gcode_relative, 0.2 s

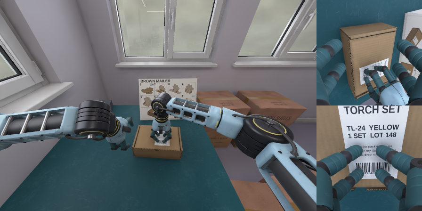R 491 30 96, 1 0 -100, 2 -100 0, 16, tips 19 -16 130, 19 16 130, -19 16 130, -19 -16 130. L 415 175 197, 51 0 -86, 86 3 51, 69, tips 19 43 131, 19 -43 131, -19 -43 131, -19 42 131. Base. Head 6 35. Camera 139 11 551, 81 8 -58, 10 -100 0

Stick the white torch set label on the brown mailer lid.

T1 G91 G1 X-5.0 Y-0.2 Z4.5 A0.0 B0.0 C0.0 S19.3
T2 G91 G1 X-0.1 Y0.4 Z0.0 A0.0 B0.0 C0.0 S69.5
